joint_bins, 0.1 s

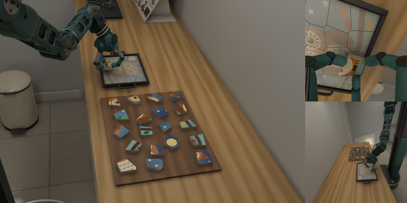R joints -71 39 58 -38 -87 -106, 313 466 38, -2 -1 -100, -100 9 2, 41, tips 0 -29 137, 24 14 136, -25 14 136. Torso joints 746. Base. Camera 346 -717 809, 12 77 -63, 99 -9 7

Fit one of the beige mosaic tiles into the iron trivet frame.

128 128 126 128 130 129 44 128 128 128 128 128 128 128 128 128 128 128 128 128
